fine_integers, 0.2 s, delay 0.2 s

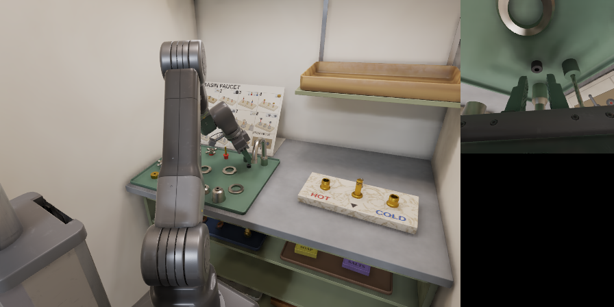R 643 207 47, 33 -28 -90, 64 76 0, 27. Camera -201 -345 609, 70 53 -47, 58 -81 -6
64304,20651,4665,9310,25478,-2132,2699

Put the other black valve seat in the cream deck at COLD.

64304,20592,2665,9290,25425,-2145,2699
